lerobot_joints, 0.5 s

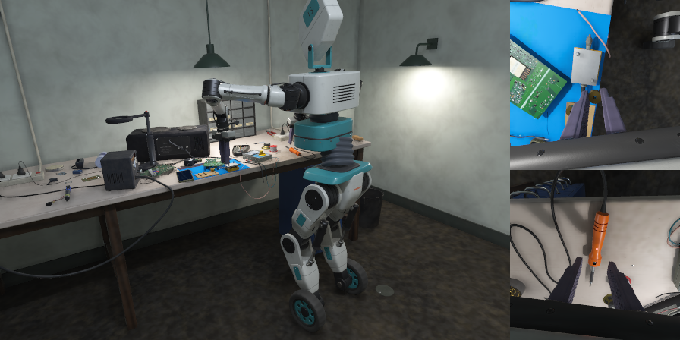R joints 101 47 -123 128 -123 72 -69, 425 -227 78, 36 -14 -92, 37 93 0, 46. L joints 104 50 -125 101 95 -65 142, 454 285 63, 0 0 -100, -100 -8 0, 21. Torso joints 346. Base. Camera -920 1299 566, 71 -63 -31, -67 -74 -4
{"right_j1.pos": 101.3, "right_j2.pos": 47.0, "right_j3.pos": -123.3, "right_j4.pos": 128.3, "right_j5.pos": -122.8, "right_j6.pos": 72.3, "right_j7.pos": -68.7, "right_grip.pos": 36, "left_j1.pos": 104.1, "left_j2.pos": 50.4, "left_j3.pos": -125.4, "left_j4.pos": 101.4, "left_j5.pos": 94.6, "left_j6.pos": -64.8, "left_j7.pos": 141.7, "left_grip.pos": 17, "t1.pos": 345.6, "forward.pos": 0.0, "left.pos": 0.0, "turn_left.pos": 0.0}

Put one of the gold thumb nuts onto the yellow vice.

{"right_j1.pos": 101.0, "right_j2.pos": 46.9, "right_j3.pos": -123.4, "right_j4.pos": 128.2, "right_j5.pos": -123.2, "right_j6.pos": 72.2, "right_j7.pos": -68.5, "right_grip.pos": 36, "left_j1.pos": 103.6, "left_j2.pos": 49.7, "left_j3.pos": -125.3, "left_j4.pos": 102.1, "left_j5.pos": 94.0, "left_j6.pos": -64.2, "left_j7.pos": 153.5, "left_grip.pos": 0, "t1.pos": 347.8, "forward.pos": 0.0, "left.pos": 0.0, "turn_left.pos": 0.0}
